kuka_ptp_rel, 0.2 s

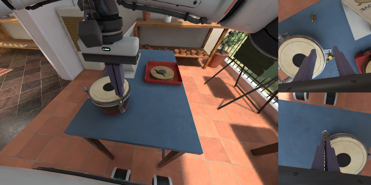R joints 115 -7 -85 76 -66 97 -94, 367 110 175, 0 0 -100, 0 100 0, 3. L joints 119 29 -103 71 -67 99 -66, 532 196 190, 0 0 -100, 96 -29 0, 45. Torso joints 215. Base. Head 8 46. Camera 150 11 405, 69 10 -72, 14 -99 0

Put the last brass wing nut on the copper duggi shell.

R: PTP_REL {A1 -0.14, A2 0.06, A3 -0.10, A4 0.13, A5 -0.08, A6 -0.14, A7 0.01}
R: GRIP(0.0)
L: PTP_REL {A1 1.27, A2 1.37, A3 -2.63, A4 0.30, A5 1.03, A6 -0.82, A7 19.36}
SET_torso({t1 1.2})
